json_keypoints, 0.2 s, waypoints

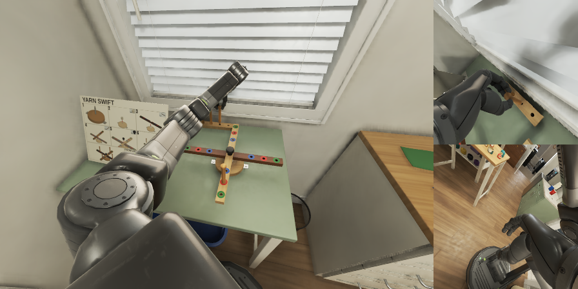R 223 -304 1041, 0 -1 -100, -83 -56 0, 44, tips 15 17 125, 24 76 126, 6 76 125, -10 40 66, -21 39 60. L 573 562 958, 9 2 -100, 22 -97 0, 13, tips 15 -32 124, 24 -60 125, 6 -59 125, -10 -40 63, -21 -39 57. Base. Head 45 43. Camera 72 60 1381, 48 52 -70, 71 -70 -3
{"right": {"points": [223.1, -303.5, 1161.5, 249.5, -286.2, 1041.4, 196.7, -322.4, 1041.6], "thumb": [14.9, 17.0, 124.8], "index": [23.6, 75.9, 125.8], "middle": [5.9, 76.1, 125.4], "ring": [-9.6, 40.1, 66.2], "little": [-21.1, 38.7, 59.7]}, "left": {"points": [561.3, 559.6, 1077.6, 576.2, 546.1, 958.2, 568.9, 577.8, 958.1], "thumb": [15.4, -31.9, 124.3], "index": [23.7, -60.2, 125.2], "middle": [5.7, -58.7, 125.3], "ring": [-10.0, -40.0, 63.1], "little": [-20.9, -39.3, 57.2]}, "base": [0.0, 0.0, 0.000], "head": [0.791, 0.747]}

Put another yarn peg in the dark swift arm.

{"right": {"points": [223.1, -303.7, 1161.4, 249.7, -286.4, 1041.3, 196.8, -322.5, 1041.5], "thumb": [15.1, 17.0, 124.8], "index": [23.6, 75.9, 125.9], "middle": [5.9, 76.1, 125.5], "ring": [-9.7, 40.2, 66.6], "little": [-20.6, 38.8, 59.1]}, "left": {"points": [561.0, 553.1, 1108.1, 574.5, 545.6, 988.6, 569.9, 565.3, 988.6], "thumb": [15.9, -43.8, 120.6], "index": [22.7, -55.5, 123.7], "middle": [5.6, -53.1, 122.8], "ring": [-10.1, -40.0, 60.7], "little": [-20.0, -39.3, 54.6]}, "base": [-0.1, -0.1, 0.000]}
